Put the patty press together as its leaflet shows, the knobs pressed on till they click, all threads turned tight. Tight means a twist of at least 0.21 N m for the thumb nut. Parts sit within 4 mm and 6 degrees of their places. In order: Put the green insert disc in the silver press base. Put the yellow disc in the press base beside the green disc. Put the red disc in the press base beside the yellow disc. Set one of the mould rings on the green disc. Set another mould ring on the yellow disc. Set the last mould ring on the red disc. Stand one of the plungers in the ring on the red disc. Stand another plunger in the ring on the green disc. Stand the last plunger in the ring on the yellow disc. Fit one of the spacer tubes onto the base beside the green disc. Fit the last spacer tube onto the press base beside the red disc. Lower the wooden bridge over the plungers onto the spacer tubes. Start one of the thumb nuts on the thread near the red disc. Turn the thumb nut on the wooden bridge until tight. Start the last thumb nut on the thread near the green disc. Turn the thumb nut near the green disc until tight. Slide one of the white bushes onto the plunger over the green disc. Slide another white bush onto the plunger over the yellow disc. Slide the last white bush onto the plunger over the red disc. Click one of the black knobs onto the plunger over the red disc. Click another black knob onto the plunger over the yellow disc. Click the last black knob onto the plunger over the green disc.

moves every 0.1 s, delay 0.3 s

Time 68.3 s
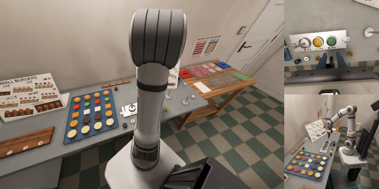C547 R524637370499600500594501533032e511518301 E457547

R570501511
R570500512
R569501512
R569502512
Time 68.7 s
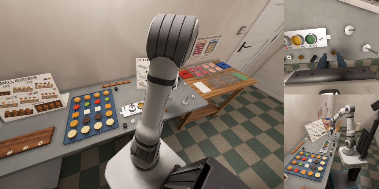C547 R551638374499600500594501533032e521521309 E457547

R568505511
R565509511
R552514509
R533518506
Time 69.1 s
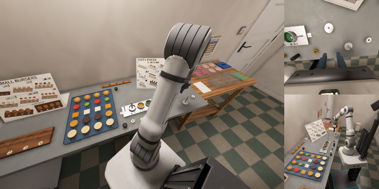C547 R579638379499600500594501533032e534526317 E457547

R516515503
R506508502
hold
hold
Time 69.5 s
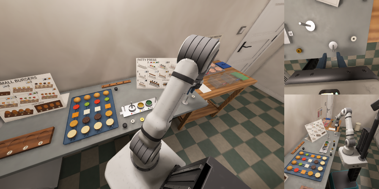C547 R600643382499600500594501533032e547535323 E457547

hold
R498508499
R497516498
R498523499
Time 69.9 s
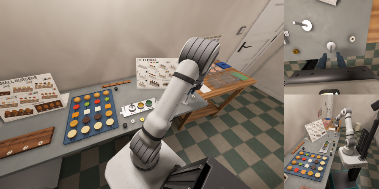C547 R602645382500600500594500533032e548536325 E457547

R499525500
R499522500
R499515499
R500507500
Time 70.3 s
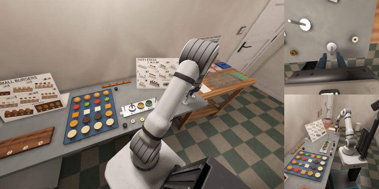C547 R601651382500600500594500533032e549537326 E457547

hold
hold
R500500500500500499468
hold
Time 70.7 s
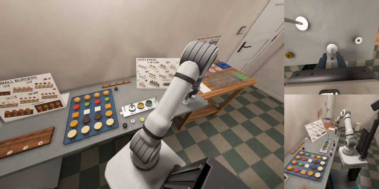C547 R601657382499600500594501533032e551540328 E457547

hold
hold
hold
hold
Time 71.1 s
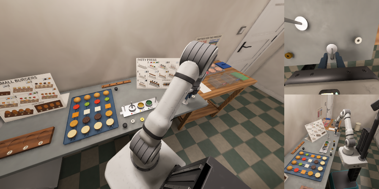C547 R601657382500600500594500533021e551540328 E457547

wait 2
R500490499
R501478497
R504463490
R502454483
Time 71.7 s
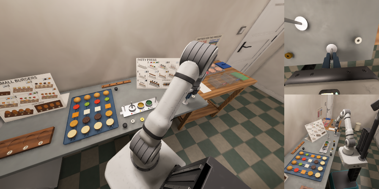C547 R601657382500600500594500533009e551540328 E457547

R485456479
R463465480
R446479485
R439490491
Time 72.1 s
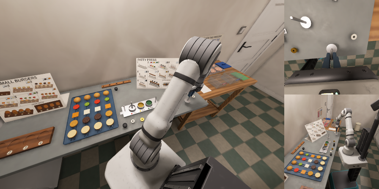C547 R601644378500600500594500533009e547534322 E457547

R436498494
R435500495
R435500494
R435500494
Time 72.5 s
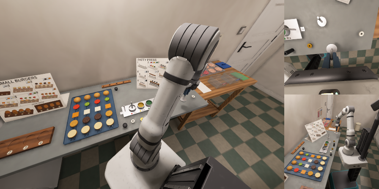C547 R583634372501600500594499533009e533524312 E457547

R435500495
R435500496
R435501497
R436503499500500502500
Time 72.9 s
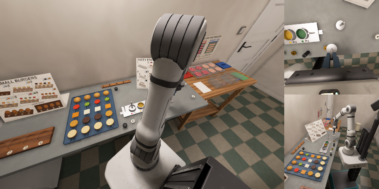C547 R557634370501600500594499533009e520519305 E457547

R443507508
R454511517
R471515519
R486516514
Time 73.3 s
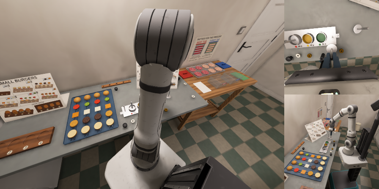C547 R531634369501600500594499533009e512517299 E457547

R496511507
hold
hold
hold
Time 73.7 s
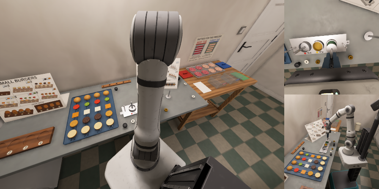C547 R518640374500600499594500533009e510519306 E457547

R500506500
R500512500
R500515500
R500512500
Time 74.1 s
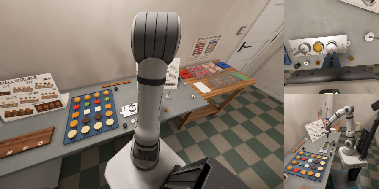C547 R518641375500600500594500533009e510519307 E457547

R500511500
R500511500
R500511500
R500508500
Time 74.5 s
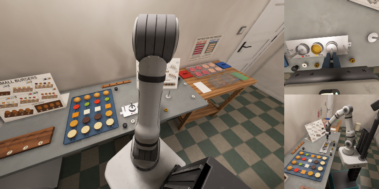C547 R518646375500600500594500533009e510520311 E457547

R500504500
hold
hold
R500501500500500500515
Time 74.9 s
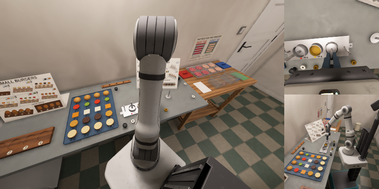C547 R518650375500600500594500533009e511521314 E457547

hold
hold
hold
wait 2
R500495500
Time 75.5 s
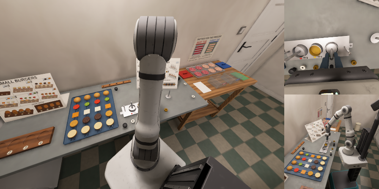C547 R518651375500600500594500533021e511522315 E457547

R500486500
R505476502
R512468506
R525472513500500500508
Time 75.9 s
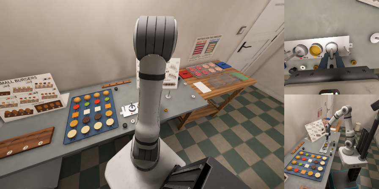C547 R518649375500600500594500533024e511521314 E457547

R540483521
R551495527
R555499529
R554501529
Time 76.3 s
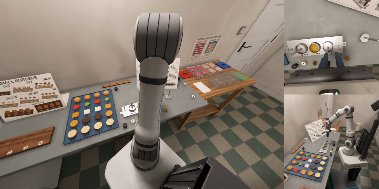C547 R525638379500600500594500533026e512519309 E457547

R554502528
R553505528
R549509526
R537513520
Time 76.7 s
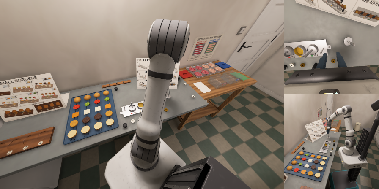C547 R546638390499600500594501533032e520524318 E457547

R522516512
R510513506
R503507502
hold
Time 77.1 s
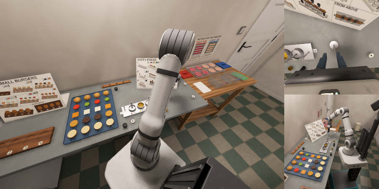C547 R564642399499600500594501533032e530531328 E457547

hold
hold
R500507499
R500515499
R500523499
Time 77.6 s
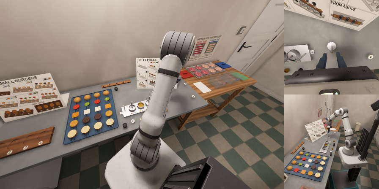C547 R566645400500600500594500533032e532533331 E457547

R500526499
R500522499
R500515500
R500507500
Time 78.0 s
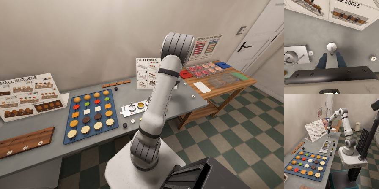C547 R566651400500600500594500533032e533535333 E457547

hold
hold
R500500500500500500468
hold
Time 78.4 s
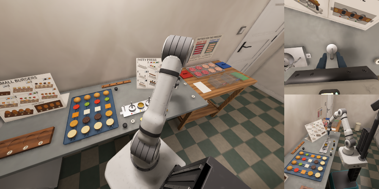C547 R566657400500600500594500533032e535537336 E457547

hold
hold
hold
hold
